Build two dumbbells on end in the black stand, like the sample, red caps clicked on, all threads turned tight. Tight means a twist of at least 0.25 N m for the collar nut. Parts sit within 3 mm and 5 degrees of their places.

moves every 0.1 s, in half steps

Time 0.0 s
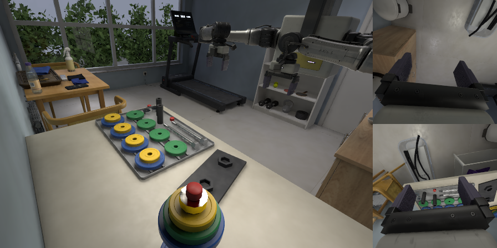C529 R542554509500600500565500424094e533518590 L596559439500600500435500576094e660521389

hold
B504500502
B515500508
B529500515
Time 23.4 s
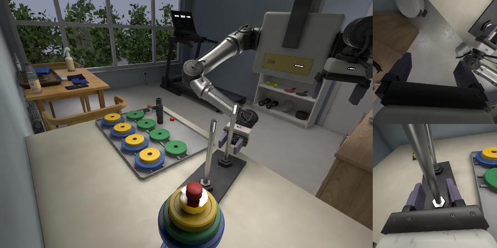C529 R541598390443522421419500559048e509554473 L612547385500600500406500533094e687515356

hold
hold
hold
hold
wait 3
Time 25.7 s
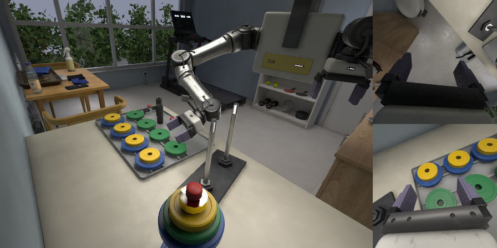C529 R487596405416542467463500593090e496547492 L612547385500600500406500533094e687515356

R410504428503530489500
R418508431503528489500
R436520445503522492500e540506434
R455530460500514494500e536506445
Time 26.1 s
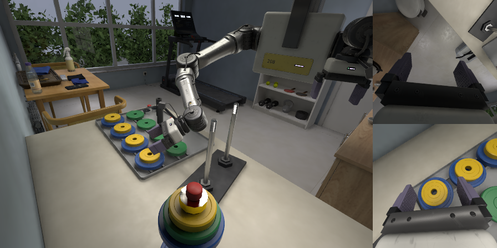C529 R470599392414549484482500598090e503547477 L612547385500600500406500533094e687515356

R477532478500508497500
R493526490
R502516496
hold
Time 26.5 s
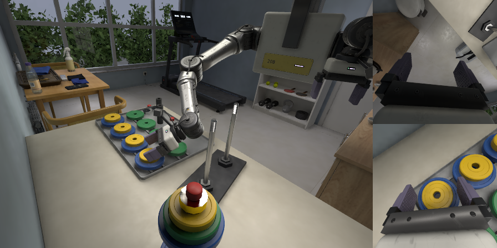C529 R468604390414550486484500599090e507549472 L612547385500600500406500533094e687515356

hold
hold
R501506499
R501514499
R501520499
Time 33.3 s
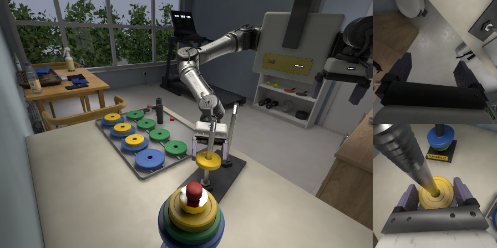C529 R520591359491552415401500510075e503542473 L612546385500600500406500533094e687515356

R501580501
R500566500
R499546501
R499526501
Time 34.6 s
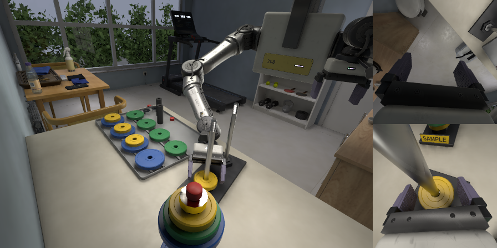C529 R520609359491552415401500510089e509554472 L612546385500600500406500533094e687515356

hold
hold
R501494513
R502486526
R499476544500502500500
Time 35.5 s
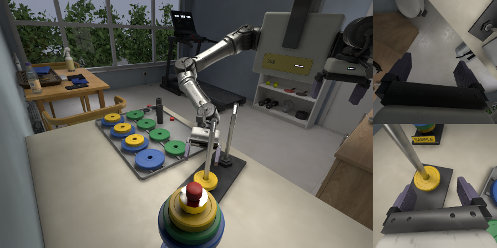C529 R514601375479552417403500525089e500554488 L612547385500600500406500533094e687515356

R399488565499554501500
R388492567499558501500
R385492564499558501500
R384494563499558501500
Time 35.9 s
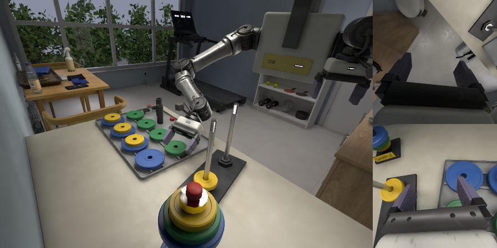C529 R491599389447551432421500562089e498557498 L612547385500600500406500533094e687515356

R384494563499558501500
R384496565500558500500
R387496566500558500500
R400498559500552503500
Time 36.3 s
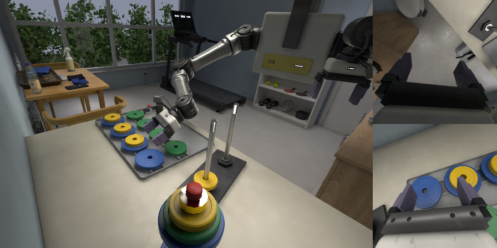C529 R466598403423551461455501589089e497557501 L612546385500600500406500533094e687515356

R414504551500546503500
R433518539500536500500
R451528529500526500500
R472528517500514500500
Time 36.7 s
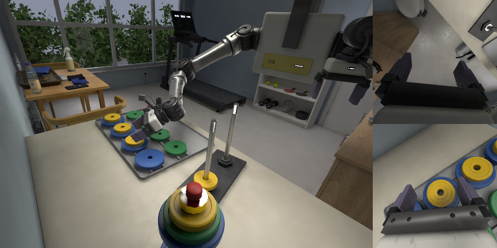C529 R451601413415550484481501598089e498558499 L612546385500600500406500533094e687515356

R490524507
R499514501
R501504499501500501500
hold
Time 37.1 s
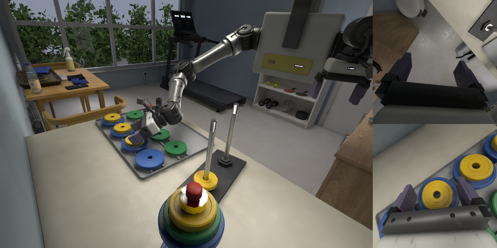C529 R449604414414550486483500599089e499559499 L612546385500600500406500533094e687515356

hold
R500506500
R499514499499502499500
R499520499
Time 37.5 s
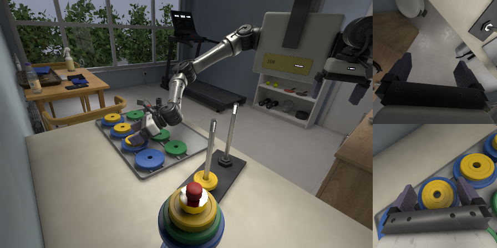C529 R449605413414550486484500599089e500560498 L612546385500600500406500533094e687515356

R501522499
R500520500
R500514500
hold
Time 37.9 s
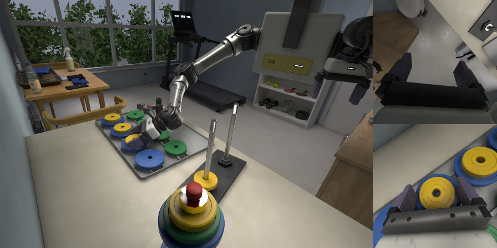C529 R449609413414550486484501599089e501562497 L612546385500600500406500533094e687515356

hold
R501504501501500499460
R501504501501500499460
R501504501500500500460
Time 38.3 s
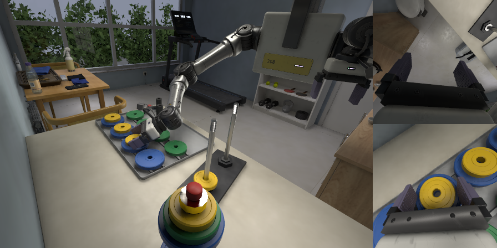C529 R449609413415550486484500599085e501562496 L612546385500600500406500533094e687515356

R501504501500500500460
R503504500499500499460
R503504500499500499490
R503504500499500499490
R503504500499500499490
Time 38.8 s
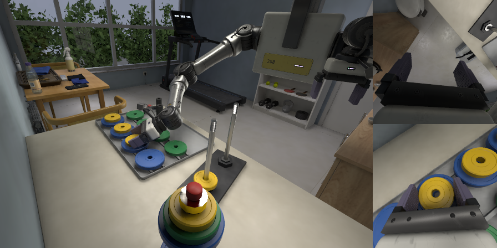C529 R449609413414550486484500599075e501562497 L611546385500600500406500533094e687515356

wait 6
R503490500
R503472500499498499500e487482506
R506444497500494500500
R512422492500486500500
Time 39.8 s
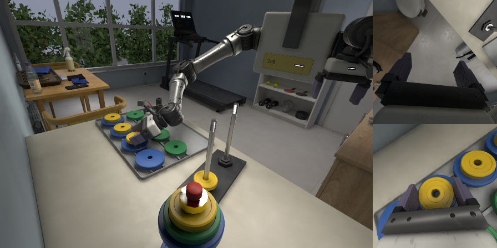C529 R450604413415551484482500598075e499558499 L612546385500600500406500533094e687515356

R538412485500472500500
R563410477499460501500
R583414473499452501500
R595418470500450500500
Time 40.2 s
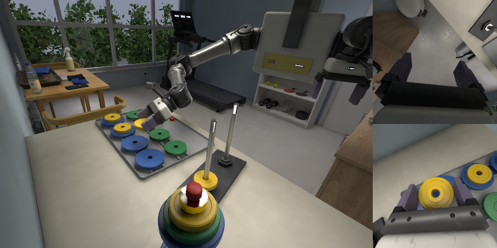C529 R463586409422550462456501590075e493551507 L612546385500600500406500533094e687515356

R602420469500448500500
R606424468499448501500
R606424468499448501500
R608424470500450500500
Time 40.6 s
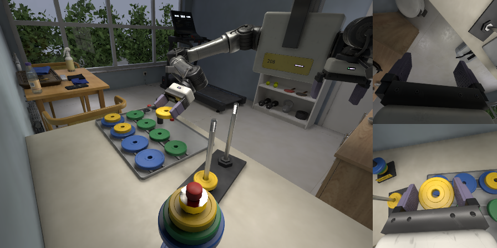C529 R485570403442550436426501567075e490545511 L612547385500600500406500533094e687515356

R608424470500448500500
R610424470499448501500
R612424471499448501500
R612428471500448500500
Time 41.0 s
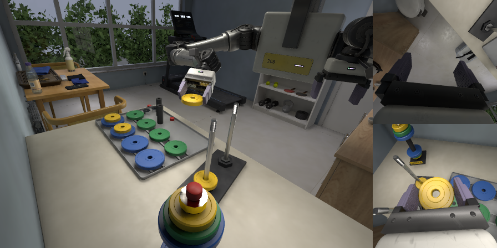C529 R509554397470550419406500535075e488537508 L612547385500600500406500533094e687515356

R612434471500450500500
R609442474497452500500
R599462478497458500500
R586484481500464500500
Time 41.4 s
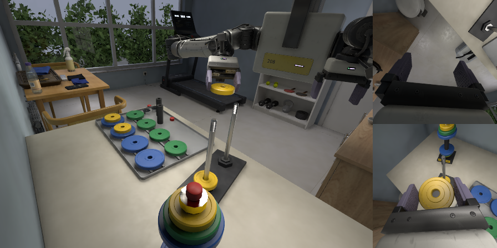C529 R532543392499550414400500501075e489530500 L612546385500600500406500533094e687515356

R566510486500472500500
R543528491500480500500
R521534497500488500500
R507524499
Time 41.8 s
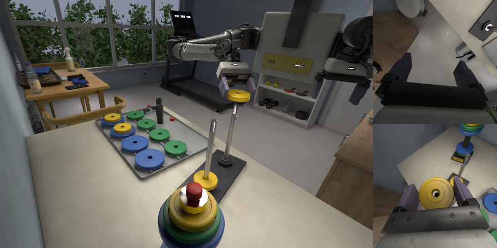C529 R542548389513551415401500485075e490532496 L612546385500600500406500533094e687515356

R500512500
hold
hold
hold
R500500497
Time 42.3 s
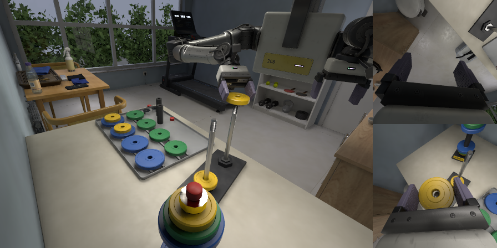C529 R542550389513551415401500485075e490533496 L612546385500600500406500533094e687515356

R500502497497498500500
R500508497
R499512499500500500500
R500512500
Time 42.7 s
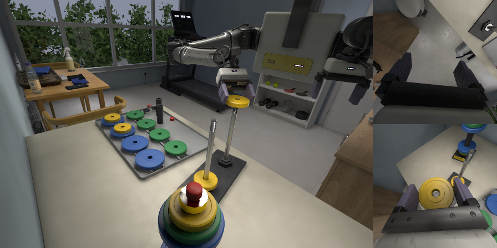C529 R543552389514550415401500484075e491534496 L612547385500600500406500533094e687515356

R500510500
R500506500
R500504500
hold
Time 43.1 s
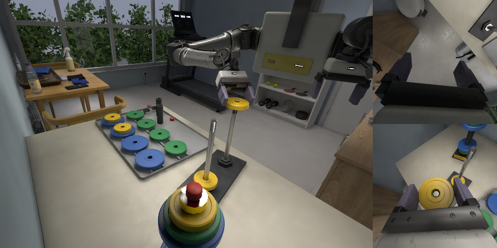C529 R543554389514550415401500484075e491535496 L612546385500600500406500533094e687515356

hold
hold
R499510501
R499528501
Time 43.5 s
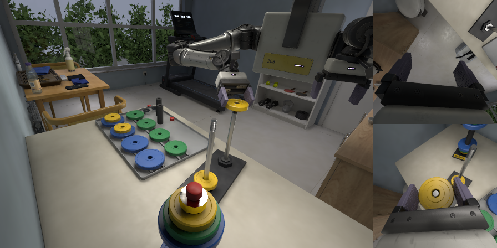C529 R542556389514550415401500484075e491536496 L612546385500600500406500533094e687515356

R500554500
R500572500
R500586500
R500590500
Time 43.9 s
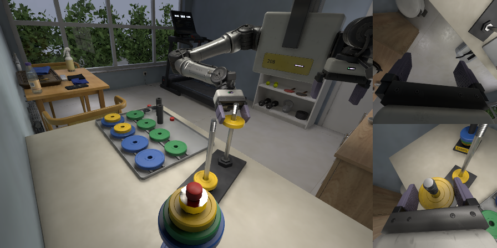C529 R543573389514550415401500484075e493545498 L612546385500600500406500533094e687515356

R499592501
R499592501
R499592501
R501590501
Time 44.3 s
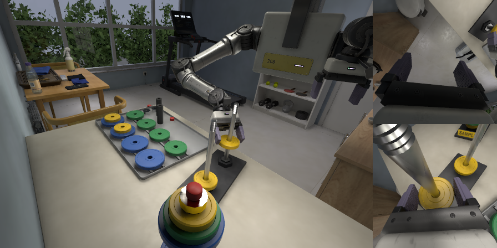C529 R542593389514550414401500484075e498557500 L612546385500600500406500533094e687515356

R501580501
R500566500
R500546500
R499526501
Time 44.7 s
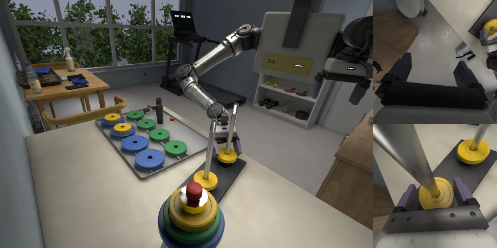C529 R543607389514550414401500484075e502565501 L612546385500600500406500533094e687515356

R499514501
R500506500
R500502500
R499504499500500500514
hold
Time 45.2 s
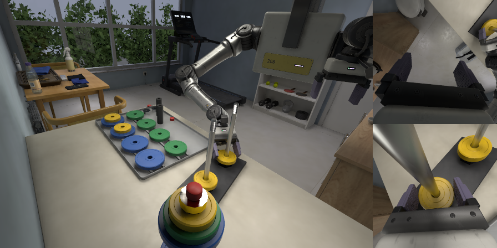C529 R543608389514550414401500484075e503566501 L612546385500600500406500533094e687515356

hold
R500504500
hold
hold
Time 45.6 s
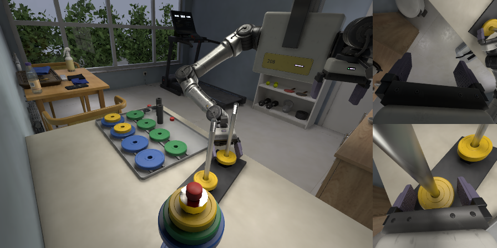C529 R543609389514550414401500484089e503566501 L612547385500600500406500533094e687515356

hold
hold
R498496507 L500488497500504500500
R498492515 L499478493499510499500
R495484527 L495470477497522500500
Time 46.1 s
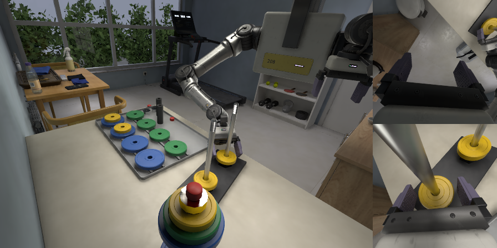C529 R542608390514550414401500484089e503566502 L612544384500600499407500536094e687514356

R493478536e486494538 L493468460494536503500
R487476542500506500500 L490476441494550505500
R480478540500512500504 L488490427494558505500e517496504
R466482537500520500500 L487500420493562507500
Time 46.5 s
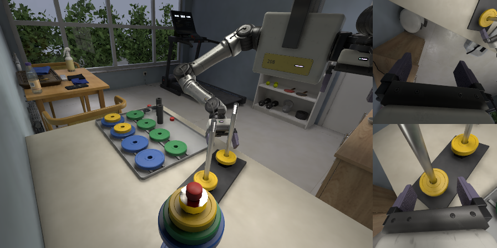C529 R539603399510550414401500488089e500565511 L610539372496600496425500566094e689513357

R450486535500528500500 L485506419493564507500
R432488532500536500500 L487510420494564508500
R417492530500542500500 L488512422495566510500
R410496528500546500500 L487514420495566510500
